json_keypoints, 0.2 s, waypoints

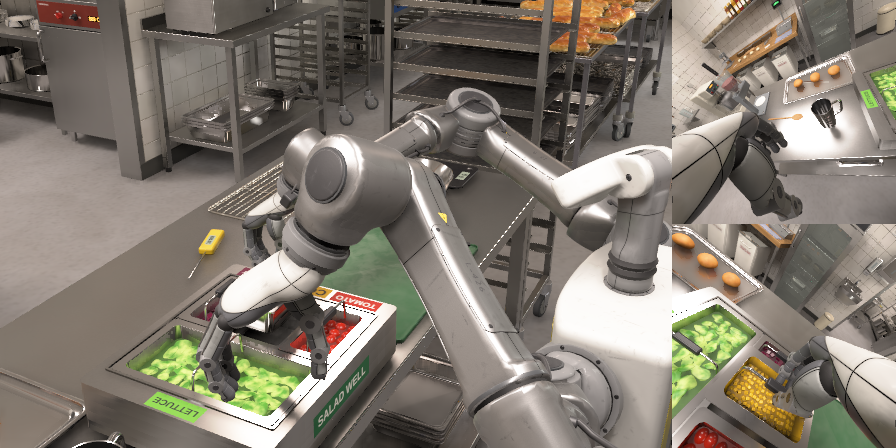R 658 46 217, -14 -1 -99, 98 11 -14, 8, tips 17 40 135, 25 65 133, 6 64 131, -12 76 132. L 287 516 422, -10 -7 -99, -82 -56 12, 75, tips 11 -6 134, 25 -96 136, 6 -97 136, -11 -97 132. Base. Camera -146 1050 921, 50 -75 -44, -84 -55 -2
{"right": {"points": [674.5, 47.6, 336.0, 643.9, 44.4, 219.1, 671.8, 47.6, 215.2], "thumb": [16.8, 40.2, 134.8], "index": [25.1, 65.1, 133.1], "middle": [6.0, 64.4, 131.0], "ring": [-11.6, 76.5, 131.6]}, "left": {"points": [299.1, 524.1, 541.3, 248.1, 489.9, 427.8, 325.9, 542.6, 416.4], "thumb": [11.2, -5.7, 133.9], "index": [24.9, -96.4, 135.6], "middle": [6.5, -96.7, 135.6], "ring": [-11.2, -97.1, 131.5]}, "base": [0.0, 0.0, 0.000]}

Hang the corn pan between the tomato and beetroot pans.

{"right": {"points": [674.1, 47.6, 333.0, 647.7, 44.9, 215.5, 667.4, 47.1, 212.8], "thumb": [21.7, 64.5, 125.4], "index": [23.4, 53.6, 128.5], "middle": [5.7, 54.1, 125.6]}, "left": {"points": [298.8, 524.0, 541.4, 247.8, 489.7, 427.9, 325.7, 542.6, 416.5], "thumb": [11.5, -6.4, 133.9], "index": [25.0, -96.6, 135.6], "middle": [6.5, -97.1, 135.6], "ring": [-11.3, -97.4, 131.5]}, "base": [0.0, 0.1, 0.000]}
